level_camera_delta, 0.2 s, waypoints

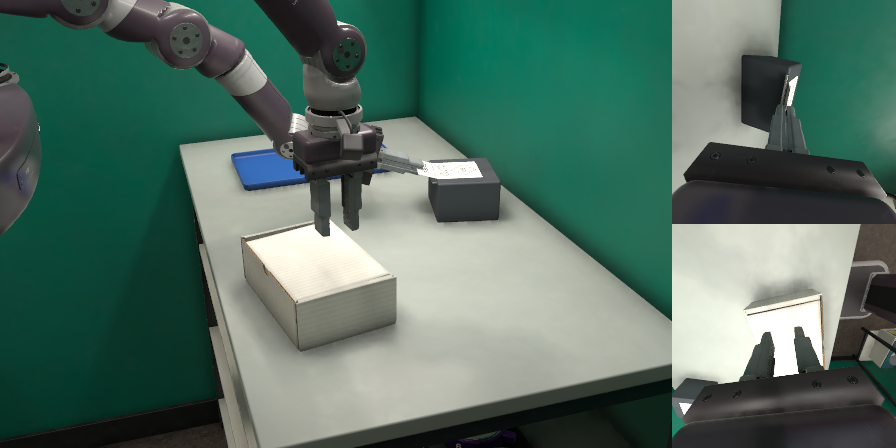R -14 424 899, -1 100 0, -91 -1 -41, 30. L 123 499 1279, 96 29 3, 29 -96 1, 0. Base. Camera 585, -2 43 90, 100 4 0

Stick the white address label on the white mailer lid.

R500500500 L496500499500500501499 B500500500
